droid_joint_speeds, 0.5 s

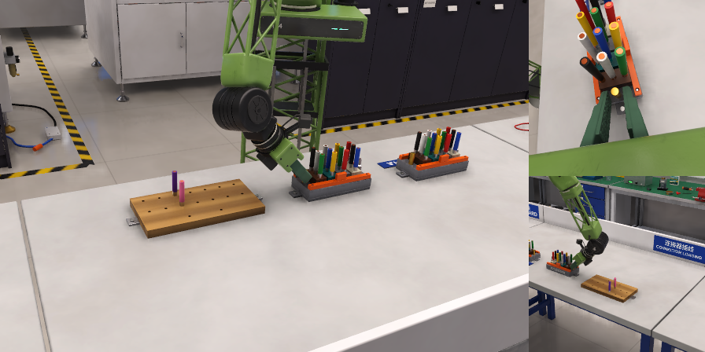R joints 12 66 89 39 60 -157, 861 -30 42, -28 61 -74, 91 42 0, 21. Torso joints 815. Base. Camera 1901 -195 583, -89 6 -46, 4 100 6

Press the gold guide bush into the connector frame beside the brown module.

[-0.12, -0.16, 0.13, -0.39, -0.39, 0.40, 0.80, 0.000, 0.000, 0.000, 0.000]
